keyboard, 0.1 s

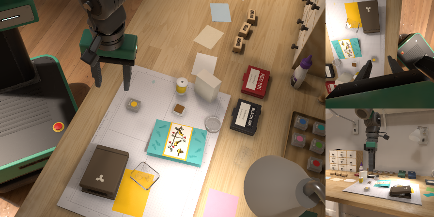R -82 686 513, -1 100 0, -99 -1 11, 56. Camera 842, 4 84 54, 100 -5 0

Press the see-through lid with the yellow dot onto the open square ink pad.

> d11 f18 w7 e3
